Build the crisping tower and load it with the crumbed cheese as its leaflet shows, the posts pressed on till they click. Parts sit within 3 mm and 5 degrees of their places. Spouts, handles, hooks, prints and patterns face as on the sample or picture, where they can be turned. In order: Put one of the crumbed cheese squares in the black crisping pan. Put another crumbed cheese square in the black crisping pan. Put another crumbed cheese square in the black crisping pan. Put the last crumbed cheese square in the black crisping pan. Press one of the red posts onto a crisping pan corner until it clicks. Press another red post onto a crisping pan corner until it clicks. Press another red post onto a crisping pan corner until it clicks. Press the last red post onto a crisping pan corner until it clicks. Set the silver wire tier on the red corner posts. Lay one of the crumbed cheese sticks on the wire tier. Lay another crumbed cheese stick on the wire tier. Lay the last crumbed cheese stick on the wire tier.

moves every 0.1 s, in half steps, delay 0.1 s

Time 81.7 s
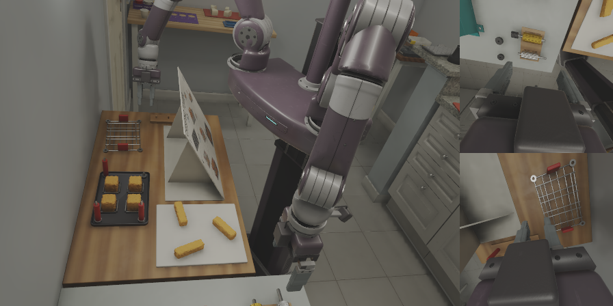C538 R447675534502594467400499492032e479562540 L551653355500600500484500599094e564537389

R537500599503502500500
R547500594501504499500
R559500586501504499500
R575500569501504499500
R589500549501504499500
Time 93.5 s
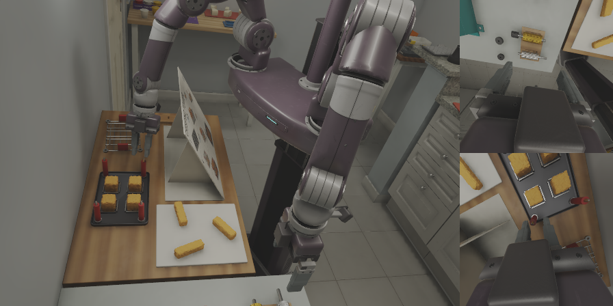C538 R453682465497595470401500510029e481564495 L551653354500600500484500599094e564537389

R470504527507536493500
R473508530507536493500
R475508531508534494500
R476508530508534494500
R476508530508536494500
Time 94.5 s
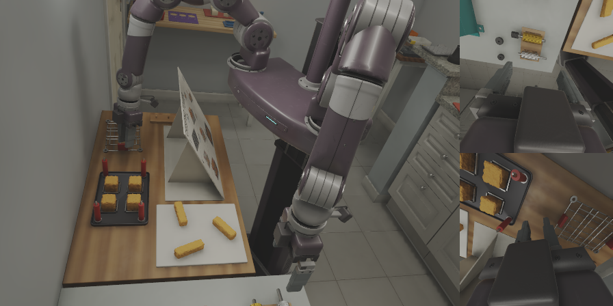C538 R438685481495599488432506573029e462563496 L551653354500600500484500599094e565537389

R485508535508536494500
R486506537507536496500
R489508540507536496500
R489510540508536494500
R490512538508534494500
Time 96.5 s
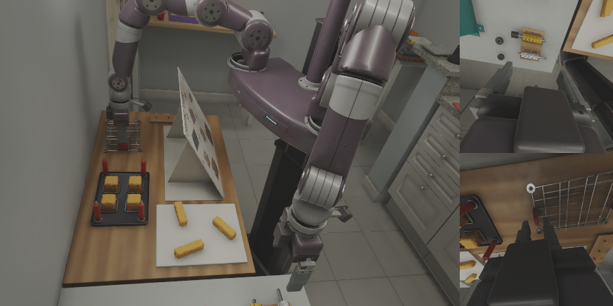C538 R432693496500600500477500597029e455570502 L551653354500600500484500599094e565537389

R503520500
R503534500
R501540499
R503532500
R503520500
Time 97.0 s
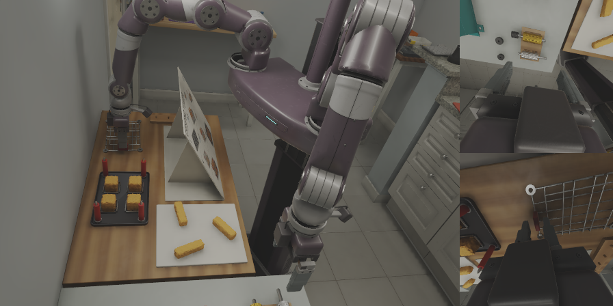C538 R432701496501600500478500597029e454578501 L551653354500600500484500599094e565537389

hold
R501500501
hold
R501500501500500500471
hold
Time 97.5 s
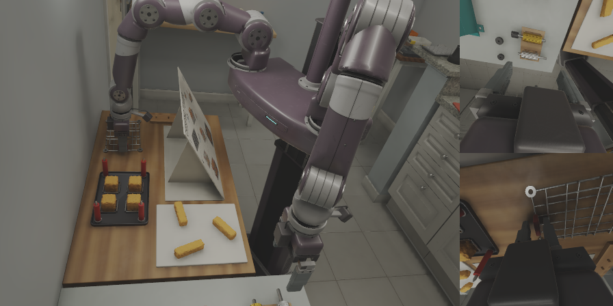C538 R432703496501600500478500597027e454579501 L551653354500600500484500599094e565537389

R501498501
hold
hold
hold
R501482501
R501460501
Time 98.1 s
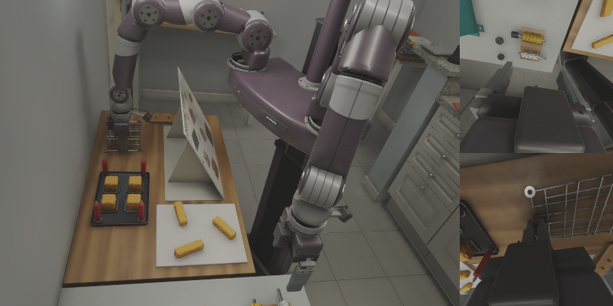C538 R432702496501600500478500597009e454578501 L551653354500600500484500599094e565537389

R501432501
R503412497
R506406480
R508412460
R512432436500502500500
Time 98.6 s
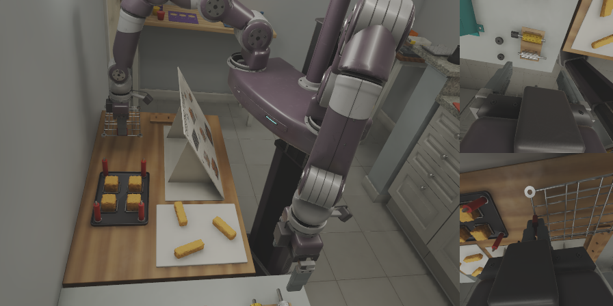C538 R433680491500600500478500598009e460558499 L551653355500600500484500599094e565537389

R518458416
R518480405500502500500
R516492401
R519498401500502500500
R519498401
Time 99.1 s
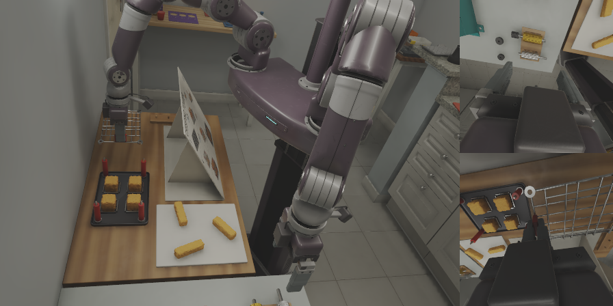C538 R438674466500600500480500598009e467556483 L551653354500600500484500599094e564537389

R519498401500502500500
R519498401
R519500401499502501500
R519498401499502501500
R518498402
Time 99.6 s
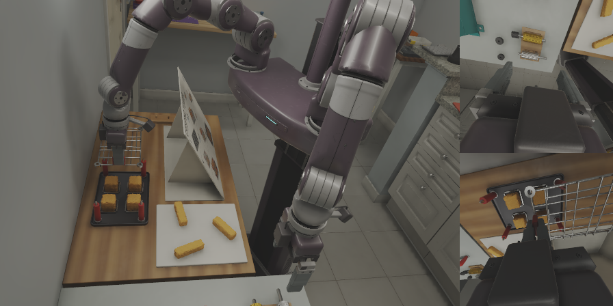C538 R444674438500600500482500598009e475561467 L551653354500600500484500599094e565537389

R518500402500502500500
R519504409
R516508424499502501500
R510512448
R505512472
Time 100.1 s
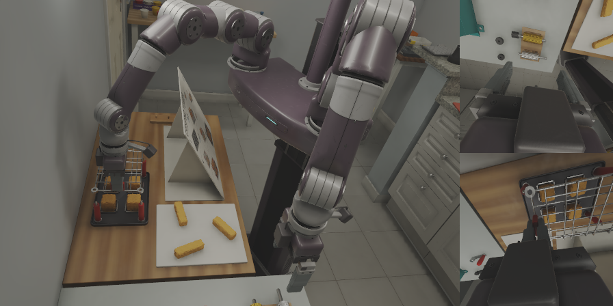C538 R449676417500600501484499599009e481570458 L551653354500600500484500599094e565537389

R504506490
R501500499
hold
hold
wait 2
R500498506
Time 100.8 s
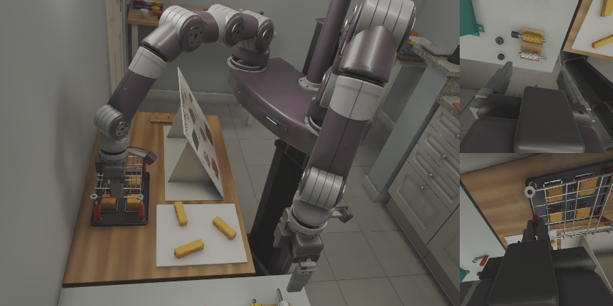C538 R450677414500600500484500599009e482574456 L551653354500600500484500599094e565537389

hold
hold
hold
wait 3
R503506506
R506514506500500497500
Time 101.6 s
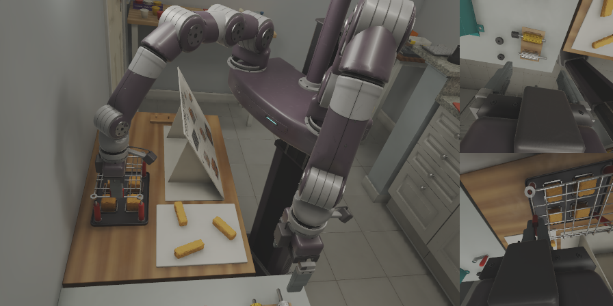C538 R450678415500600500484500599009e481574456 L551653354500600500484500599094e565537389

R504516504
R501512504
R500510503
R500512503
R501512504
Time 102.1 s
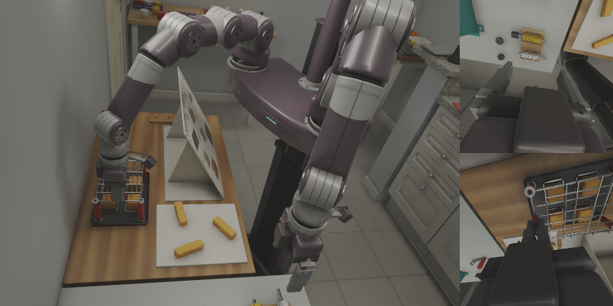C538 R450683415501600500484500599009e481578456 L551653354500600500484500599094e565537389

R501508504
R500506503
R500502503500500500515
hold
hold
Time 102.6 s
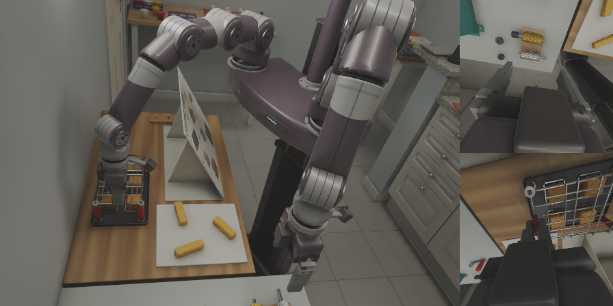C538 R450684415501600500484500599024e481580455 L551653354500600500484500599094e565537389

hold
hold
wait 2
R501484501
R506466500
R523452494500496500500
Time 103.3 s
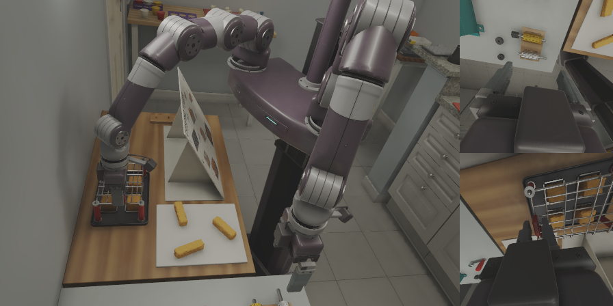C538 R450682415501600500484500599024e481577456 L551653354500600500484500599094e565537389

R542450486500492500514
R563476476500486500500
R580508470500482500500
R586524467500482500500
R585526466500482500500
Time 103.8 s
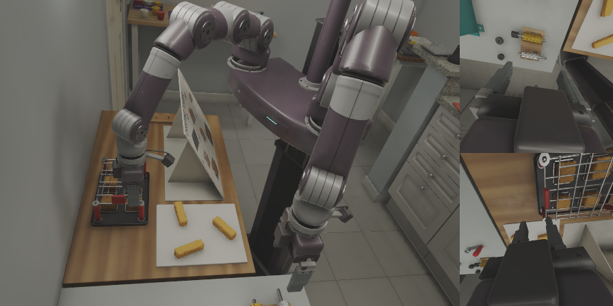C538 R466677409501600500473500596038e492571450 L551653354500600500484500599094e565537389

R585526466500482500500
R585526466499482499500
R583524464497482500500
R582524463499482501500
R575526467500484500500
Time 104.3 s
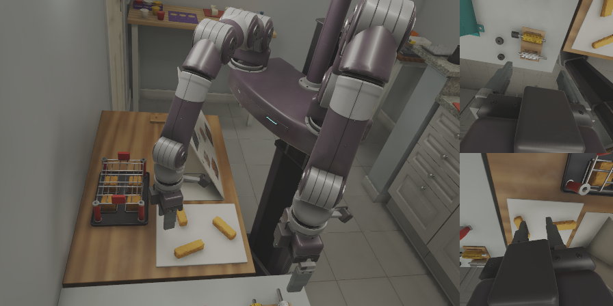C538 R490685399500600500456500590038e506577442 L551653354500600500484500599094e564537389

R563526473499486499500
R541524484499490499500
R520520494
R506512500
R501508501
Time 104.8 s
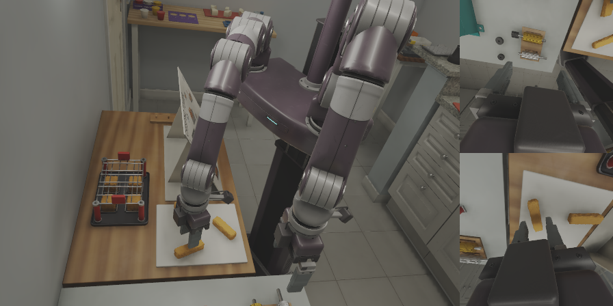C538 R502692394500600501448500586038e512583440 L551653354500600500484500599094e564537389

hold
hold
R500498503
hold
R500500503
R501508504
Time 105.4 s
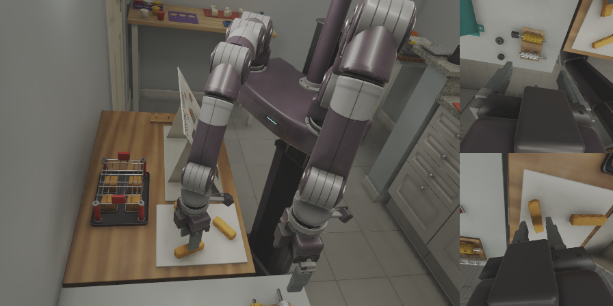C538 R502693393500600500449500586038e512584440 L551653354500600500484500599094e564537389

R503516506
R504528504
R503534503499500501497
R501528504
R501518504500500500497
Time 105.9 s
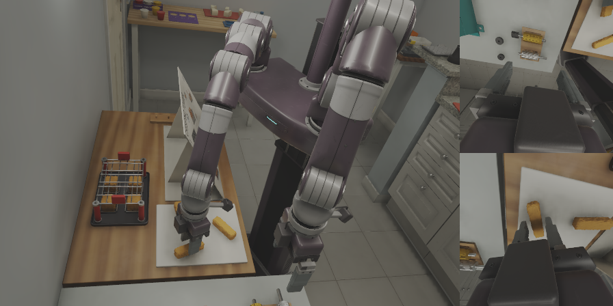C538 R502700394500600500449500586035e512591440 L551653354500600500484500599094e564537389

hold
R500500503500500500497
hold
R501498501499500499497
hold
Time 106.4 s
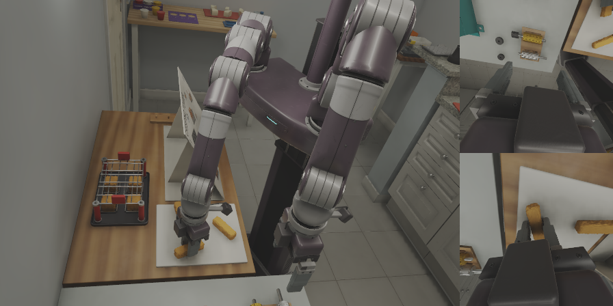C538 R502701394500600500448500586026e512593440 L551653354500600500484500599094e564537389

R500498503499500501497
hold
R501498504500500500500
hold
hold
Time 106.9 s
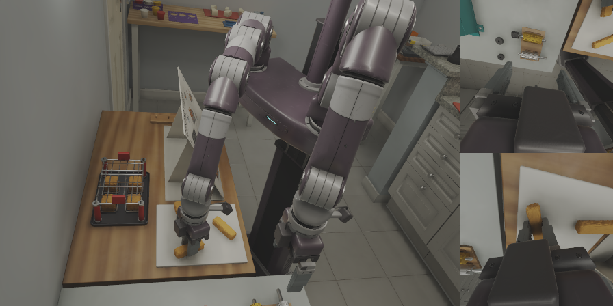C538 R502701394500600500449500586025e512592440 L551653354500600500484500599094e564537389

R500480503
R500458503
R500430503
R499408504
R486400511500502500500
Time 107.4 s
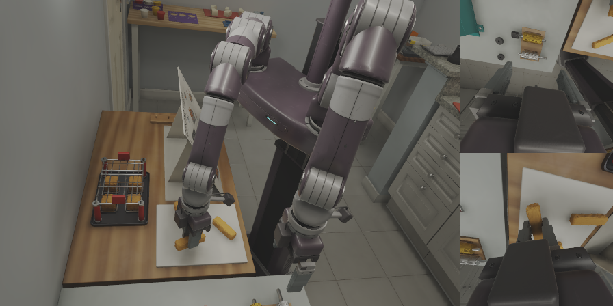C538 R502688394500600499449501586025e512579440 L551653354500600500484500599094e564537389

R472406523501504499500
R451428538501508499500
R430456551501512501500
R420478558501512501500
R417492564501512499500
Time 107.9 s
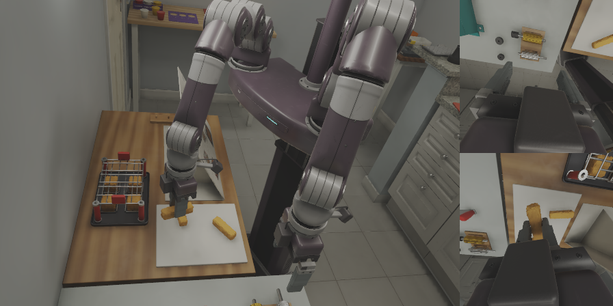C538 R489672402500600499455501589025e506563446 L551653354500600500484500599094e564537389

R417498567501514499500
R418498568501514501500
R423500570501514501500
R424498574501514501500
R428498575500514500500
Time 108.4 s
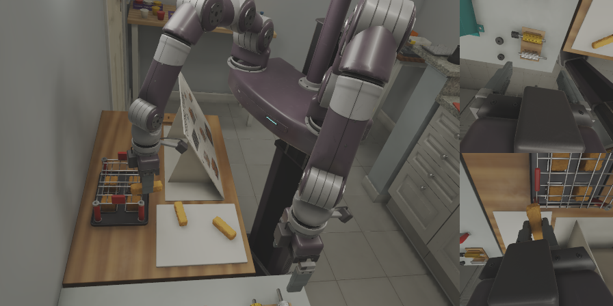C538 R464672422500600500468500595025e488559457 L551653354500600500484500599094e565537389

R431498578500514500500
R437498584501514501500
R445500589501514501500
R457502587501512501500
R467504579501510501500
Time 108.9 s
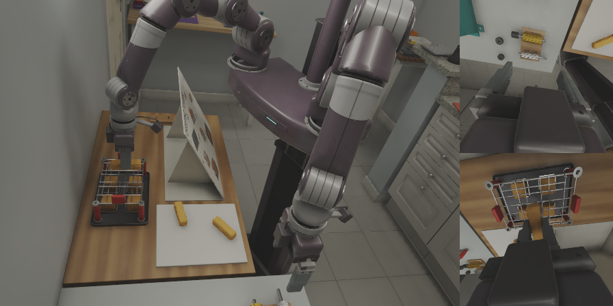C538 R447672443501600500480500598025e476557470 L551653354500600500484500599094e565537389

R479510555500506500500
R490516530500504500500
R499510513
R501502504
hold
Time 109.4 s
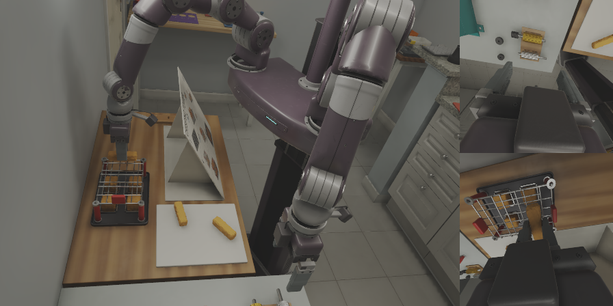C538 R444675451501600500484500599025e473558474 L551653354500600500484500599094e565537389

hold
hold
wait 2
R500512503
R500526503
R500530503
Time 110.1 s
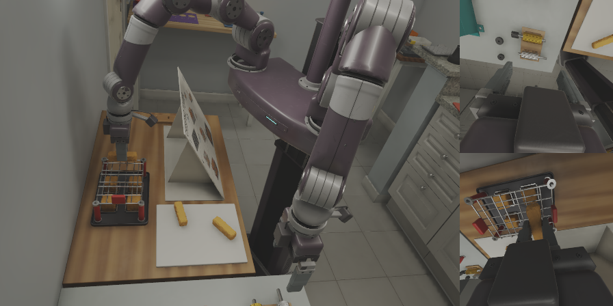C538 R444677451501600500484500599025e472561473 L551653354500600500484500599094e565537389

R500530503
R500524503
R501516501
R501506501
R501502501499500501509
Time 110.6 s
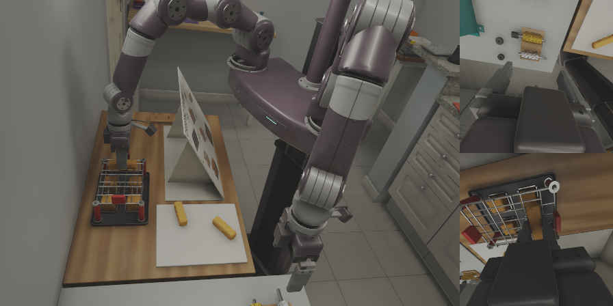C538 R444684451501600500484500599025e471566472 L551653354500600500484500599094e565537389

R500500503
hold
hold
hold
hold
R503482500500502500500
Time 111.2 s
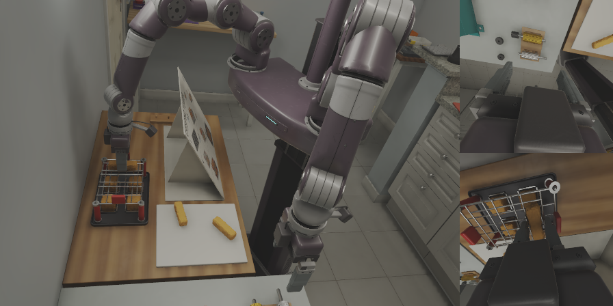C538 R443684451500600499484501599034e470566473 L551653354500600500484500599094e565537389

R507464496500506500500
R520456483500516500500
R531458472501528499504
R535474464500534500500
R538492462500536500500
